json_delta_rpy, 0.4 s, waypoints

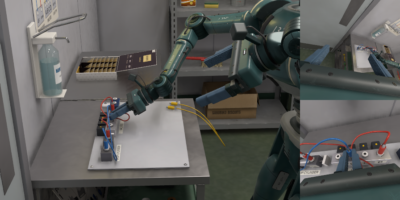R 617 -225 68, 88 6 -48, 6 -100 -1, 12. L 393 444 446, 73 -44 -53, -28 -89 37, 110. Base. Camera 554 1345 795, -4 -92 -39, -100 6 -3

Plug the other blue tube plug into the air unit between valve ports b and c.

{"right": {"position": {"x": 0.5, "y": -0.2, "z": 1.5}, "rotation": {"roll": -0.1, "pitch": 0.1, "yaw": 0.0}, "grip": 0.00}, "left": {"position": {"x": 0.2, "y": 0.0, "z": 0.4}}, "base": {"forward": -0.2, "left": -0.2, "turn_left": 0.0}}
